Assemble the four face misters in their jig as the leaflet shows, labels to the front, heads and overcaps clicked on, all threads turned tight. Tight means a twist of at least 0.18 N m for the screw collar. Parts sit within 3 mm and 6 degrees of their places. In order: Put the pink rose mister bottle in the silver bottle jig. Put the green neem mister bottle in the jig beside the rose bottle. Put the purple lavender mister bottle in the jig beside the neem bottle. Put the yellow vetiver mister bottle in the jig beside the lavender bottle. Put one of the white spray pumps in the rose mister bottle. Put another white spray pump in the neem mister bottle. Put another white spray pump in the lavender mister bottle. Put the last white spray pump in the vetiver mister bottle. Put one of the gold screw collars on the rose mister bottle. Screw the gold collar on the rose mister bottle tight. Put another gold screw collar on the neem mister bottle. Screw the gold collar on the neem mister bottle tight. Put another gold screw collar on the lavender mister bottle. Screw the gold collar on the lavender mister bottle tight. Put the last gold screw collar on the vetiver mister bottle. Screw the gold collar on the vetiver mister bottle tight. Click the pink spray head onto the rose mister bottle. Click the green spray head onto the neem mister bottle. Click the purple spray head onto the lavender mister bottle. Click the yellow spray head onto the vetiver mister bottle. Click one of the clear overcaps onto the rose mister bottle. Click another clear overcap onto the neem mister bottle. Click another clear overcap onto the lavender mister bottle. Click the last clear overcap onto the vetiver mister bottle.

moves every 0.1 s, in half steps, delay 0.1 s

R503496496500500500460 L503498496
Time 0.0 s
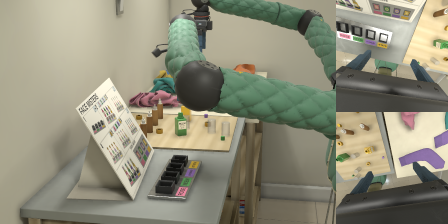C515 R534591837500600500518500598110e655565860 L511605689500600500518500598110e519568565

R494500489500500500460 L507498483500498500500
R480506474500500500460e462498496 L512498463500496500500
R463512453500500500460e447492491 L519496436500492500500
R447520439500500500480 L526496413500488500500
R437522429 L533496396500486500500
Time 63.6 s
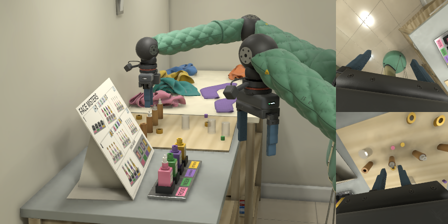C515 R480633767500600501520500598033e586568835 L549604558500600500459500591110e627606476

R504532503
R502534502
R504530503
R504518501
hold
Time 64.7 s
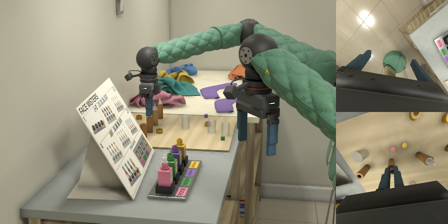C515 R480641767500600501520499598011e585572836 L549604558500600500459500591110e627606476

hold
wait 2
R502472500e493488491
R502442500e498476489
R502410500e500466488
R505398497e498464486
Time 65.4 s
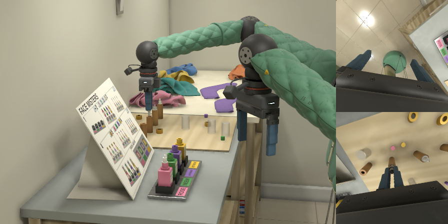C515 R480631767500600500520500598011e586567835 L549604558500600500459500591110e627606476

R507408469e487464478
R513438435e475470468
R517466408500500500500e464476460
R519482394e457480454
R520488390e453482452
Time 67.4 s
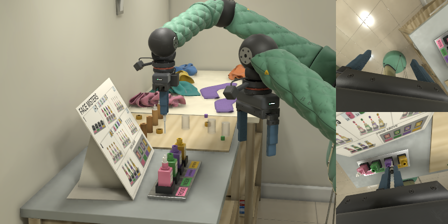C515 R496612660500600501520499598011e550543774 L549604558500600500459500591110e626606476

R518500402e470502410
R518508416e473508419
R514514441e477514442
R509520467e482516461
R504514487
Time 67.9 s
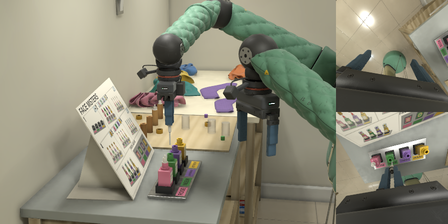C515 R499615641500600501520499598011e545543758 L549604558500600500459500591110e626605476

hold
hold
hold
hold
hold
hold
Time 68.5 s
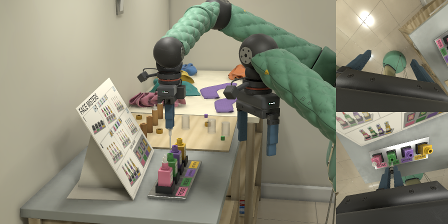C515 R499616640500600500520500598011e545544758 L549604558500600500459500591110e626606476

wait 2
R502504502
R502512502
R502524502
R502532502
R502548502
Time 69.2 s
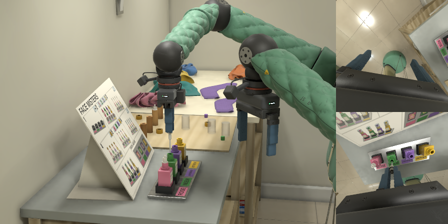C515 R499621641500600500520500598011e544546758 L549604558500600500459500591110e626606476

R504556503e484532489
R504556501e484530487
R502544500e486526488
R502530500
R504518503
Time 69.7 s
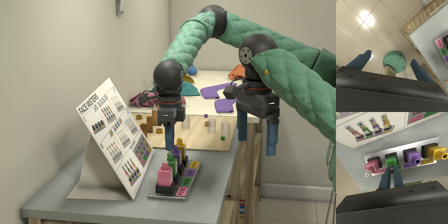C515 R499634640500600500520500598011e541552757 L549604558500600500459500591110e626606476

R504508503
hold
hold
R502498502500500500516
hold
hold
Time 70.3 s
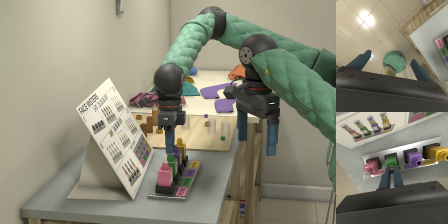C515 R499635641500600500520500598025e541552757 L549604558500600500459500591110e626606476

hold
R502476500
R502442500
R501426520e513476510
R497436554e518478537
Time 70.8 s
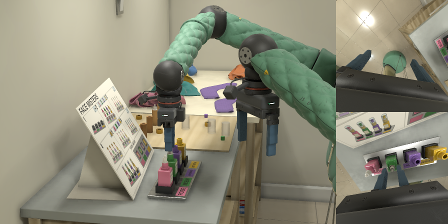C515 R499629641500600500520500598027e543549759 L549604558500600500459500591110e626606476

R494458588500500500506e522490564
R491482606e520506576
R490496614e523512585
R490502614e525516583
R489502616e529518584
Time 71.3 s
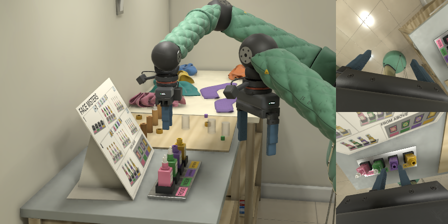C515 R497622665500600500520500598033e551548781 L549604558500600500459500591110e626605476

R492500614e530518578
R489500616e532518578
R489502616e534520575
R489502618e537522573
R491502616e539522571
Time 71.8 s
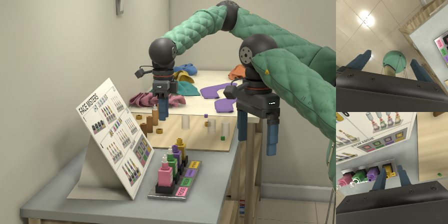C515 R494623695500600500520500598033e562552803 L549604558500600500459500591110e627606476

R492502614e538522565
R489502616e540524563
R490502614e539524559
R489500616e541524557
R492502614e540524553
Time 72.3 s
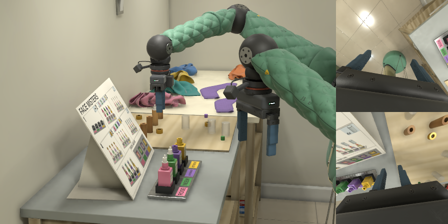C515 R491624724500600500520500598033e575557821 L549604558500600500459500591110e627606476

R489502616e541524549
R490502614e539524545
R489502618e540524543
R490502614e536524538
R490502614e537522536
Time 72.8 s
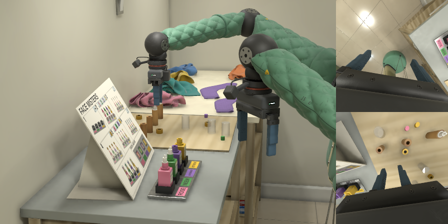C515 R488625754500600500520500598033e588562835 L549604558500600500459500591110e627606476

R491504616e533522532
R491502616e532522529
R491506608e526522525
R491512594e519522519
R494520572e508520511
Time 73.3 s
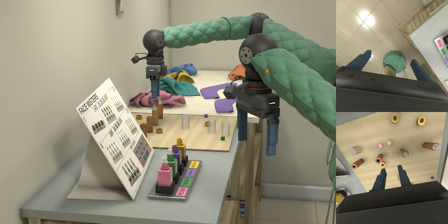C515 R485627783500600500520500598033e598568843 L549604558500600500459500591110e627606476

R496524550
R500520526
R502510511
hold
hold
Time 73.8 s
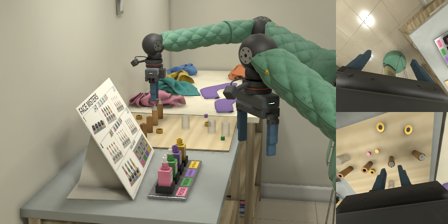C515 R484632792500600500520500598033e599570845 L549604558500600500459500591110e627606476

R502496500
hold
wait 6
R502510500
R500524498
R502536500
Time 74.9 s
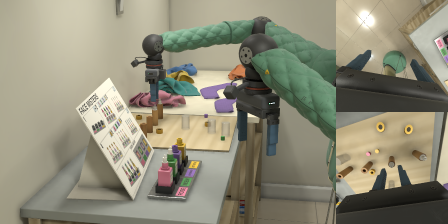C515 R484634791500600500520500598033e599571845 L549604558500600500459500591110e627606476

R502536500
R504530503
R502518500e489502494
Re491500494
hold
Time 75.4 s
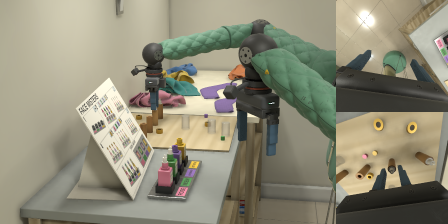C515 R484641791500600500520500598033e598573845 L549604558500600500459500591110e627606476

R504498503500500500468
hold
hold
hold
R502498500
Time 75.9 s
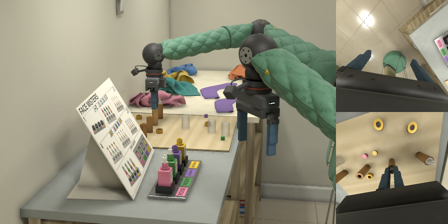C515 R484641791500600501520499598011e598574845 L549604558500600500459500591110e627606476

hold
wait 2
R502472502
R502442502
R502410500e498468489
R505398497e496460485
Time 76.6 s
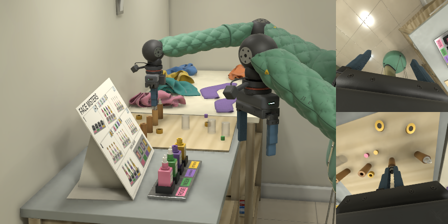C515 R484634791500600500520500598011e599570845 L549604558500600500459500591110e627606476

R507408469e487462480
R512440439e476472476
R514464411e468476472
R516480399e462480470
R518490391e459482467
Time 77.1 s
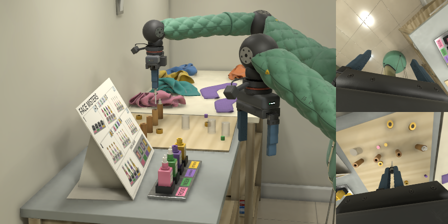C515 R486617777500600501520499598011e595562840 L549604558500600500459500591110e627606476

R520492392e455482462
R519492394e456482460
R519492394e454482458
R520492392e451482453
R519492394e451482452
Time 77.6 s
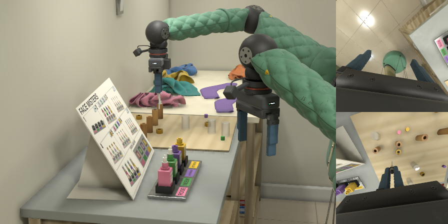C515 R490615749500600501520499598011e585556830 L549604558500600500459500591110e627606476

R519494394e450482447
R517492393e449482443
R517492393e449482441
R520492392e447482437
R519492394e448484435
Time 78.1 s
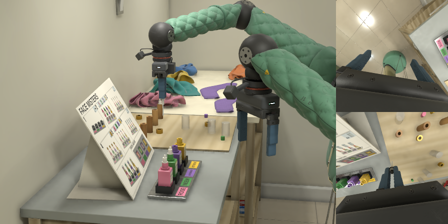C515 R494614720500600501520499598011e573550816 L549604558500600500459500591110e627606476

R519492394e449484429
R519492396e451484427
R519492394e452486423
R517492393e452488419
R517492393e453488415
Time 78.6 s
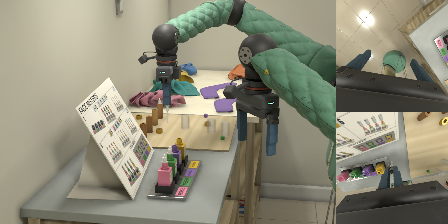C515 R498613692500600501520499598011e562545798 L549604558500600500459500591110e627606476

R520492390e456488412
R519494396e458492412
R517500406e463498419
R515506419e465502427
R511516445e472510447
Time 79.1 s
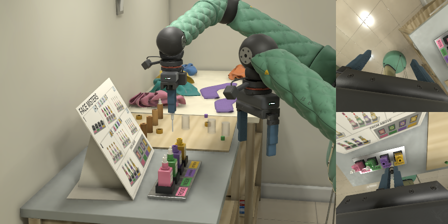C515 R502613665500600501520499598011e553541778 L549604558500600500459500591110e626606476

R507520469e479514466
R504514488e485514481
R504504499e490508488
hold
hold
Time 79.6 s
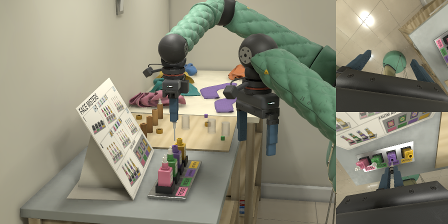C515 R503616659500600500520500598011e551542774 L549604558500600500459500591110e626605476

hold
hold
hold
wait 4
R502504502
R502512502
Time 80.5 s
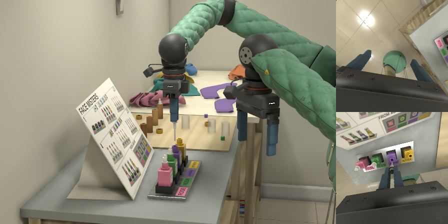C515 R503616659500600500520500598011e551542774 L549604558500600500459500591110e626606476

R502524502
R502532502
R502546502
R504556501e481530491
R504556501e482528489
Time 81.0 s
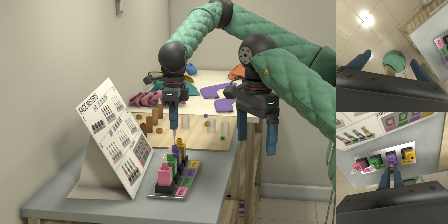C515 R503626659500600501520499598011e548547774 L549604558500600500459500591110e626606476

R502544500e485524490
R502530502
R502518502
hold
hold
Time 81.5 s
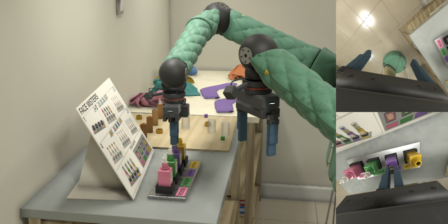C515 R503635659500600500520500598011e547550774 L549604558500600500459500591110e626606476

hold
R504498501500500500516
hold
hold
R502498502
R502492502
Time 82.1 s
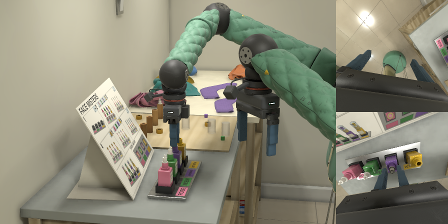C515 R503635659500600501520499598027e547550774 L549604558500600500459500591110e626606476

R502462502
R501430506
R498428534e520476524
R497446568500500500506e526484549
R495472594e529502570
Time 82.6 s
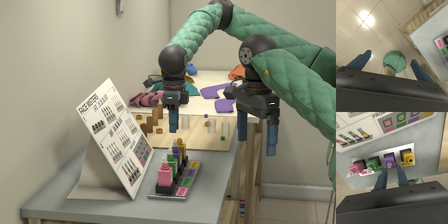C515 R502623665500600500520500598027e552545780 L549604558500600500459500591110e626606476

R491490608e530514578
R490500614e534516578
R490500612500500500500e536518577
R492500612e536522575
R494502610e537524571
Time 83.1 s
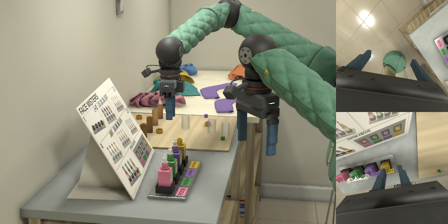C515 R500622693500600500520500598033e563548802 L549604558500600500459500591110e627606476

R492502612e539524569
R490502610e538524563
R490500612e541524561
R492502614e543524560
R492502612e544522556
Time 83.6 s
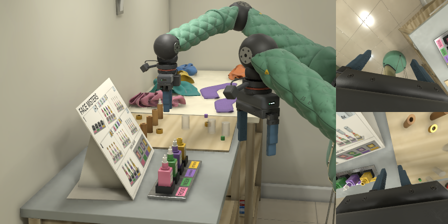C515 R497624723500600500520500598033e576554821 L549604558500600500459500591110e627606476

R492502610e540524551
R492500612e543526549
R492502612e543528548
R490502610e540524541
R490502610e538524539
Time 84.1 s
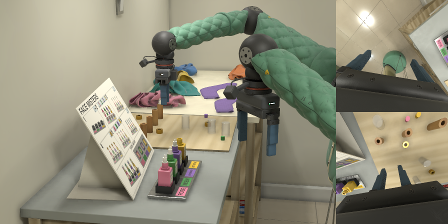C515 R495625751500600500520500598033e589560835 L549604558500600500459500591110e627606476

R492502614e539524537
R492502612e539524535
R492502612e534524530
R492502612e534522528
R492502610e529520523
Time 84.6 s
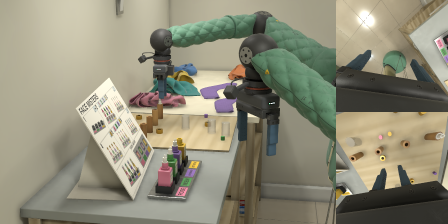C515 R492626780500600500520500598033e601566844 L549604558500600500459500591110e627606476

R492502614e525522520
R490502610e521522518
R490504610e518520515
R492510600e514518512
R494518584e511518510
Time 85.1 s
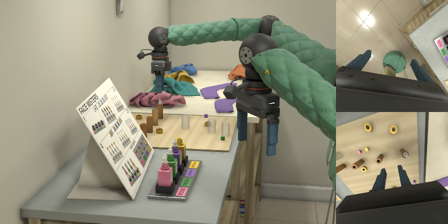C515 R490627808500600500520500598033e609571850 L549604558500600500459500591110e627606476

R497524558e501516504
R498524534
R500512512
R501502504
hold
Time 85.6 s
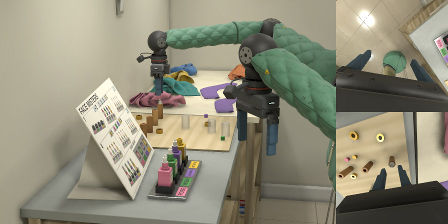C515 R489632816500600500520500598033e611573851 L549604558500600500459500591110e627606476

hold
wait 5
R504510501
R504524501
R504534501
R502534500
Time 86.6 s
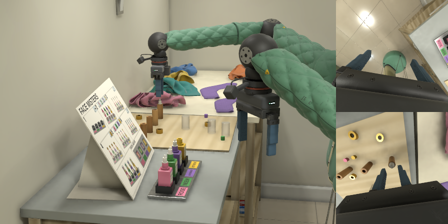C515 R489636816500600500520500598033e610575852 L549604558500600500459500591110e627606476

R502528500
R502518500
hold
hold
R504498501500500500468
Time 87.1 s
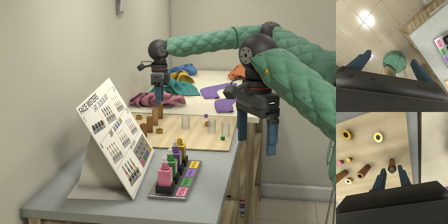C515 R489641816500600500520500598033e610577852 L549604558500600500459500591110e627606476

hold
R502498502
hold
hold
hold
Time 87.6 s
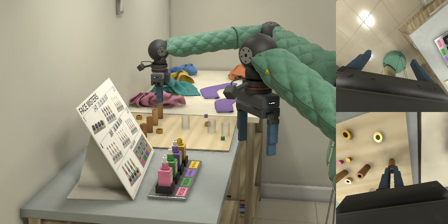C515 R489641816500600500520500598011e610577852 L549604558500600500459500591110e627606476

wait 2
R502472500e493484493
R502442500
R502408500
R505400495
R507408467e486464484
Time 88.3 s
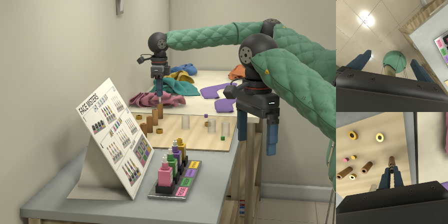C515 R489628816500600500520500598011e611572851 L549604558500600500459500591110e627606476

R511438433e481464481
R513462405500500500500e473472479
R517482393e469480479
R518490387e463482476
R519490386e462482474
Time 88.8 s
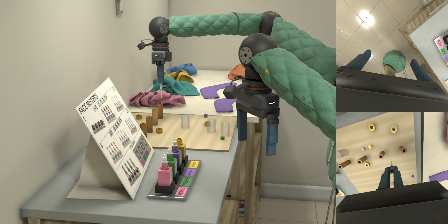C515 R492617795500600501520499598011e606564847 L549604558500600500459500591110e627606476

R518492387e458482471
R518494387e455482468
R519492386e451480464
R518492387e450478461
R518492387e448478457
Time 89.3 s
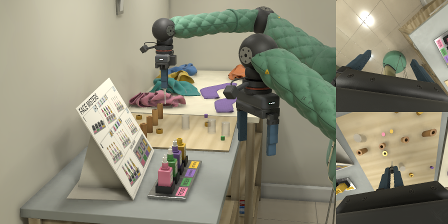C515 R496615765500600501520499598011e597558839 L549604558500600500459500591110e627606476

R518492387e445478453
R518494387e444478448
R516492387e444476446
R518492387e443476442
R518492387e443478438
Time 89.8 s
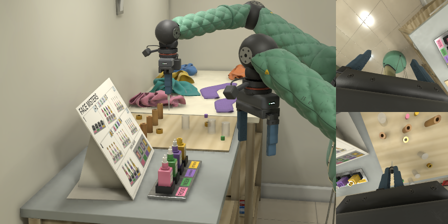C515 R499614735500600501520499598011e584551826 L549604558500600500459500591110e627606476

R518492387e442478434
R519492386e441480430
R518492389e443480428
R518494389e444482422
R518494389e446482418
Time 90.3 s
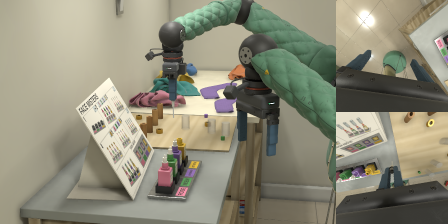C515 R503612705500600501520499598011e571544809 L549604558500600500459500591110e627606476

R518494389e447484416
R517498397e450488419
R516506413e457496428
R511516443e468506450
R507520467
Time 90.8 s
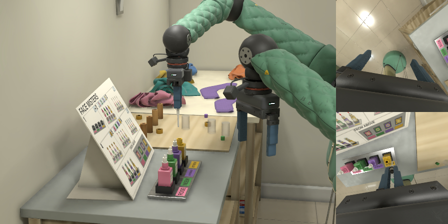C515 R507613679500600501520499598011e561541792 L549605558500600500459500591110e626606476

R504514488
hold
hold
hold
hold
